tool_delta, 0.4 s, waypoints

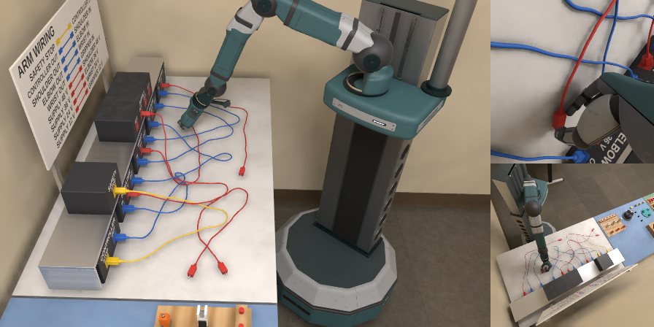R -216 994 1378, -39 58 72, -51 52 -69, 14, tips 16 25 124, 16 64 124, 7 44 67. Base. Camera 1814, 1 66 75, 100 -1 0

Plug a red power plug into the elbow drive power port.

R500500500500500500507t500498500i497514501m499499507 B500500500
